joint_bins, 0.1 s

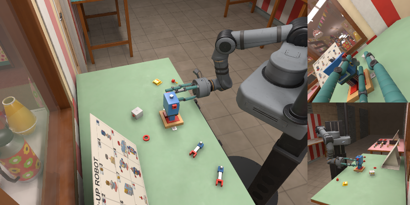R joints 80 -104 100 96 97 129 -57, 459 205 99, 50 87 -1, 87 -50 3, 51. Torso joints 839. Base. Camera -81 849 881, 51 -49 -71, -72 -70 -3

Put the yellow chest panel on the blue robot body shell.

122 148 114 140 127 99 135 101 128 128 128 128
